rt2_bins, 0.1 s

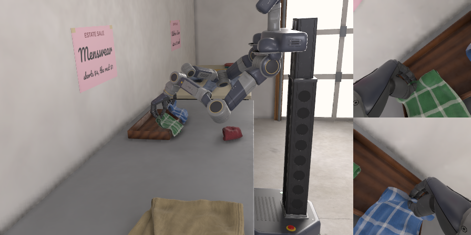R 603 -111 859, 0 0 -100, 100 -6 0, 0, tips 15 43 122, 21 57 124, 4 58 124, -13 55 122, -27 57 109. L 617 113 859, 0 0 -100, -100 6 0, 0, tips 15 -43 122, 21 -57 125, 4 -57 124, -13 -54 122, -28 -56 109. Base. Camera 228 1703 1357, 18 -94 -30, -98 -17 -5

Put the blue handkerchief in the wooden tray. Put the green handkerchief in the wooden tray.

0 131 128 125 128 129 128 255 128 128 128 128 128 128 128 128 128 128 128 128 128 128 128 131 128 126 129 129 128 255 128 128 128 128 128 128 128 128 128 128 128 128 128 128 128 128 128 128
